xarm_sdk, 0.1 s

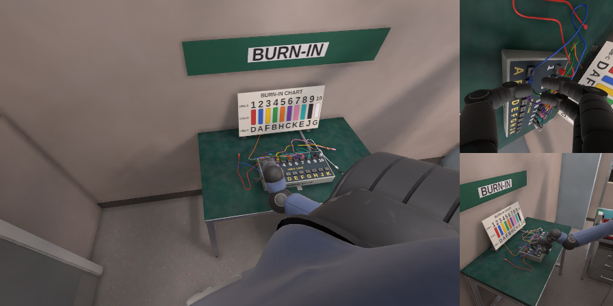R 474 -551 97, 37 -47 -80, 82 -23 52, 14, tips 0 -19 159, 15 17 160, -15 18 160. Base. Head -35 50. Camera 114 -53 952, 53 -36 -77, -57 -82 0
arm.set_servo_cartesian([474.0, -551.2, 97.1, 147.1, 17.8, 63.4])
arm.set_gripper_position(75)
arm.move_thumb(0.0, -18.7, 158.8)
arm.move_index(15.2, 17.0, 160.4)
arm.move_middle(-15.2, 17.5, 160.3)
base.move(0.0, 0.0, 0.0)
head.move(-34.9, 50.1)

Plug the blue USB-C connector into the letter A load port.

arm.set_servo_cartesian([474.5, -551.2, 85.1, 144.8, 19.5, 63.9])
arm.set_gripper_position(76)
arm.move_thumb(0.0, -18.4, 158.9)
arm.move_index(15.2, 17.2, 160.5)
arm.move_middle(-15.2, 17.4, 160.5)
base.move(-0.1, 0.0, 0.0)
head.move(-34.8, 50.0)
